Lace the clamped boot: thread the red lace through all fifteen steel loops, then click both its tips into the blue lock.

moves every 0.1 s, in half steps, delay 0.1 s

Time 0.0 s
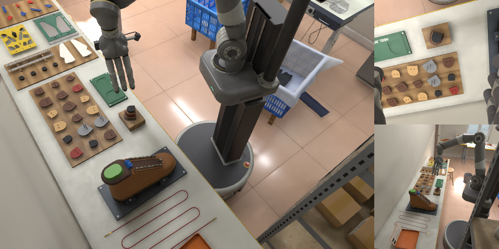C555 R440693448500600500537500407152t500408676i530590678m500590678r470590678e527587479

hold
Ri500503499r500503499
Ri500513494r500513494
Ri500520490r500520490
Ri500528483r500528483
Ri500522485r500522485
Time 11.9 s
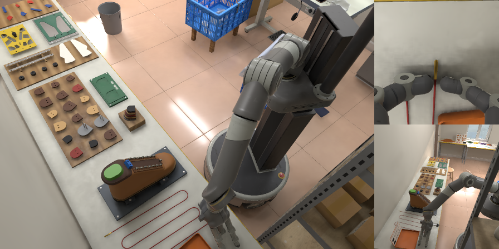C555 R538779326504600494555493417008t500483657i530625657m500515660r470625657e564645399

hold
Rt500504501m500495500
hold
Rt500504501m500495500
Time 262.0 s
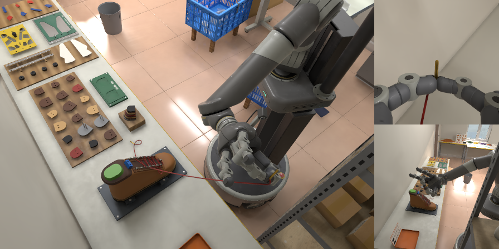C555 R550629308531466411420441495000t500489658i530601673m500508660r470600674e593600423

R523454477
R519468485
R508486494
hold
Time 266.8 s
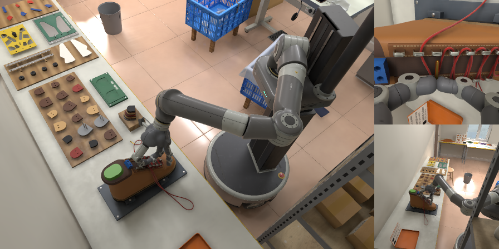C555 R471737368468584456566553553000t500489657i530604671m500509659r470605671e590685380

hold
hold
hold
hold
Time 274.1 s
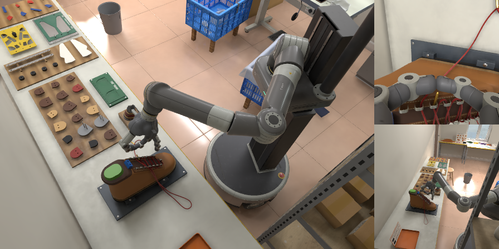C555 R457738385463588471570547554000t500488658i530606670m500507661r470606670e579690384

R508492504497502499500t500500499i500506496m500499498r500506496
R516488502494504499500t500496500i500514490m500505499r500514491
R521490491489508498500t500494500i500518487m500507499r500518487
R522496483483512497500i500512491
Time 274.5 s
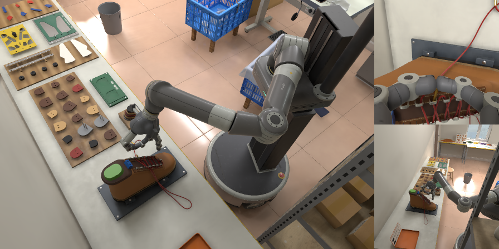C555 R459737385462588470570548552000t500488658i530611667m500509660r470612667e580688383

R523500480480514494500t500498500i500507495
R519500485482512495500
R511500491r500502498
hold
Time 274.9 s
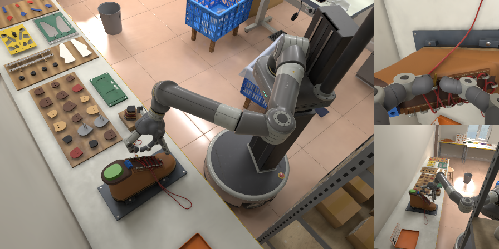C555 R463736381462585462576552540008t500483658i530624657m500514660r470623659e585685381

Rr500502498
Rr500503497
hold
hold
R496504498497500499500
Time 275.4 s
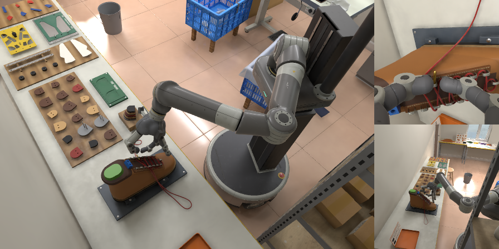C555 R464736380462584461577552538008t500483658i530624658m500514660r470622659e586684381

R491512494496500498500
R491514494
R493512493
R494508494
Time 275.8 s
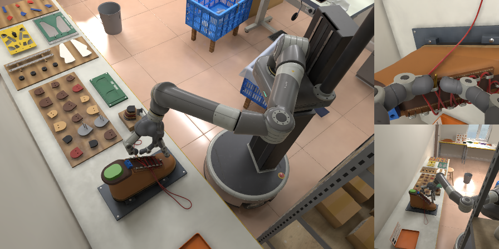C555 R463738379463584460577552537008t500483658i530624658m500515660r470622659e584685382

R495506496e497514502
R496504498e498510501
hold
hold
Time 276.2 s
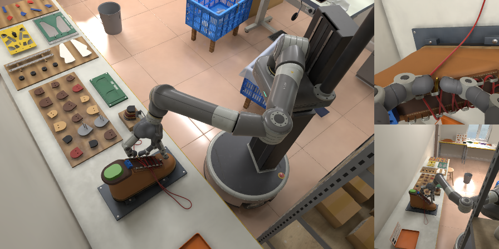C555 R462740378463584460577552537008t500484658i530624658m500515660r470622659e583687382

hold
Rt500505500m500495500r500502498
hold
Rm500495500
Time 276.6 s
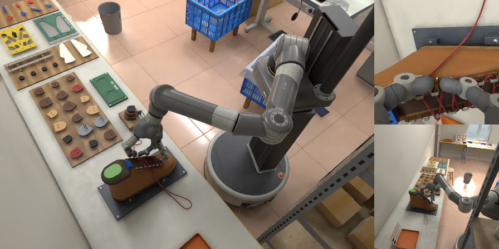C555 R462740378463584460577552537006t500484658i530624658m500514660r470622659e583687382

Rt500504500m500495500r500503497
Rt500504500m500495500
Rt500504500m500495500
Rt500501499m500497498r500503497
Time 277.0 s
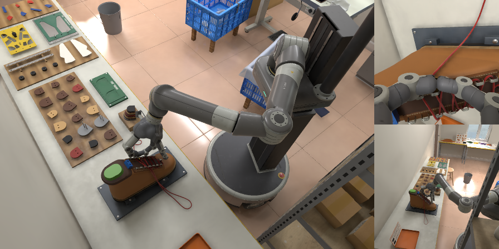C555 R462740378463584460577552537000t500488658i530624658m500509661r470621660e583687382

Rt500503498i500497502m500494497r500500499
R498500501499500498500i500494505m500494496r500497502
R496496508501498494500i500494505r500497503
R491494515508496494500i500497502r500499501
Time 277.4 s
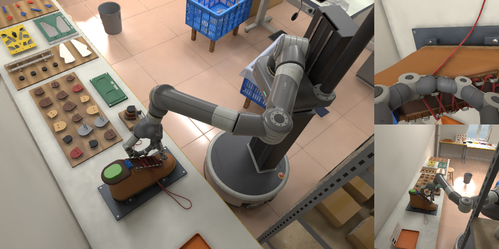C555 R462740378463584460577552537000t500489659i530621661m500508661r470618663e583686382

R485492522514492500500
R484494523519488504500i500500499r500499501
R483496525523486509500
R487498520518488510500
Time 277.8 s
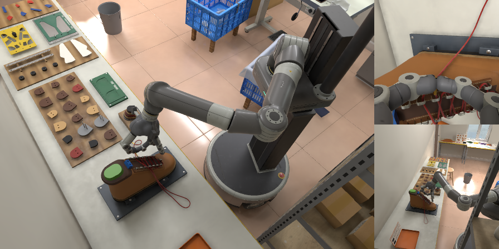C555 R459739383466588466575547546000t500489659i530610669m500508661r470616665e578686384

R494498509
hold
hold
hold
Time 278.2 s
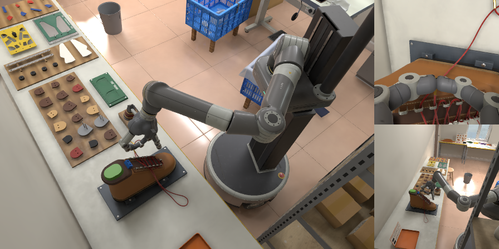C555 R457738385464589471570546554000t500489659i530609670m500508661r470615666e578688384

R512504518496516493500i500505496m500494497r500499501
R526510536491534487500t500504498i500504497r500498501e513492494
R539516544485548481500r500498502e522486490
R551524545483560478500i500503498e530482487
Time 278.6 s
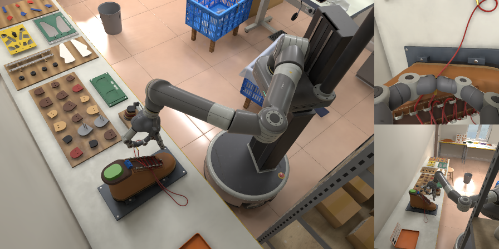C555 R461740390465590473582543539000t500489659i530608670m500508661r470611668e579687384

R561530539485566477500m500493496r500501499
R570532530485566477500r500499500
R573536526485566477500r500497502
R571536525486568476500r500495503e542480487
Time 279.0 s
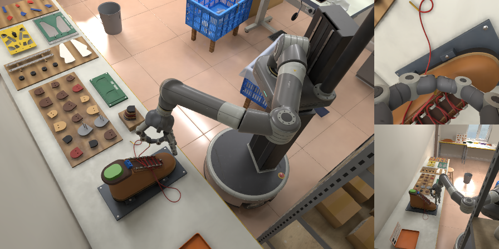C555 R473746398468592477595532495000t500489659i530609670m500508661r470611668e588683381

R571534525486568476500r500495503e539480491
R570534523485568477500e536470493
R556528509486566478500r500497502e528468496
R538522489487564477500e518472498
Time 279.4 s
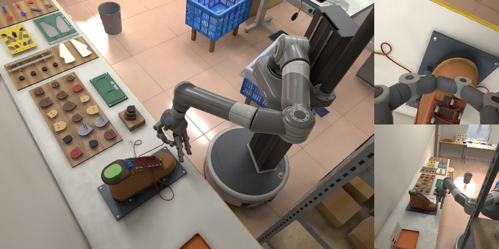C555 R491755404474595481578509439000t500489659i530609670m500508661r470605671e597677378

R514510462490558481500e506470501
R496506447493554483500e501476502
R490504442494548487500
R495508448495542489500
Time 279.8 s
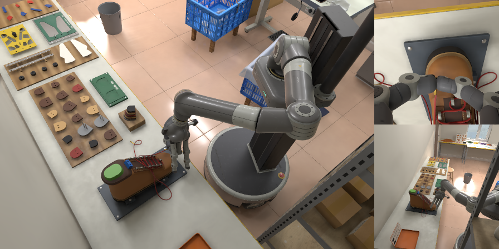C555 R493757397479596484549496413000t500489659i530609670m500508661r470604672e600671378

R501516468496526493500
R507522488498510497500
R513522501
R512514504
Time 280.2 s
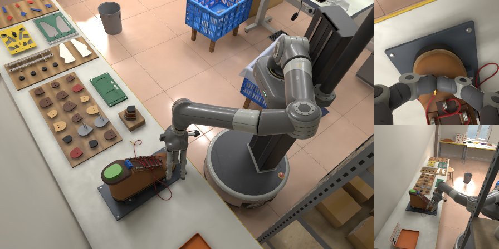C555 R494760389482597486529492405000t500489659i530609670m500508661r470604673e600670378

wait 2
R500500500
hold
Rt500503498i500501499m500495497
Rt500501499i500501500m500498499
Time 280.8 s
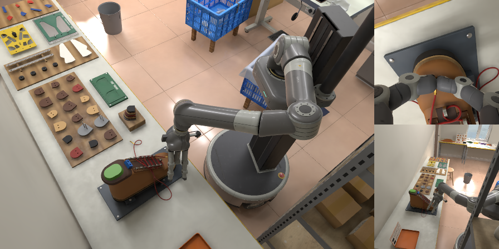C555 R495762390482597486530491405000t500489659i530609670m500508661r470604673e601671378

Rt500499500i500501500m500501500
Rt500498500m500502500
Rt500496500m500504500
R500500500i500507495m500505499r500510493
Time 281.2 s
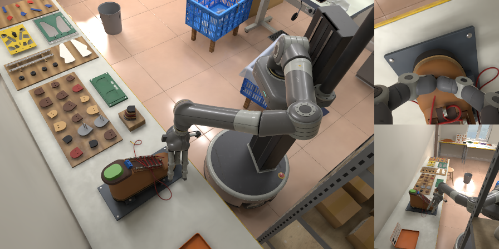C555 R495762390482597486530491405000t500488659i530609669m500509661r470604673e601671378

Rt500497499i500507495r500513491
Ri500512490r500516488
Ri500510492r500512491
Ri500509492r500508493
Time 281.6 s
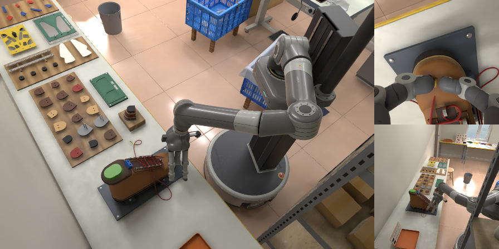C555 R495762390482597486530491405006t500485658i530616664m500514660r470618663e601671378

Ri500508493r500504496
R492498498i500505496r500501499
R483496497i500505496r500505496e487506502
R480494494i500503497r500505496e487506502
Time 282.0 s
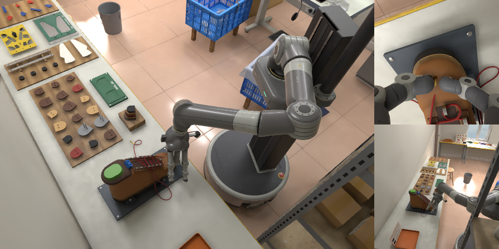C555 R494762389482597485530491405006t500484658i530623659m500514660r470620661e600671378

R482494495i500501499
R482494495i500502498
R483496497r500501499
R486500497
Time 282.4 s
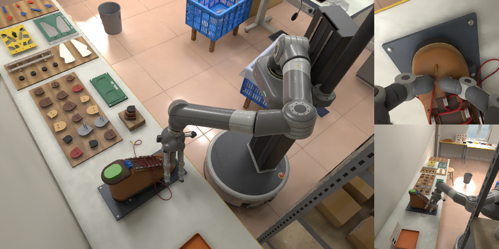C555 R490761388482597486530491405006t500484658i530623659m500514660r470623658e597671379

R494504499
hold
hold
hold
R500500500t500505500i500502498m500495500
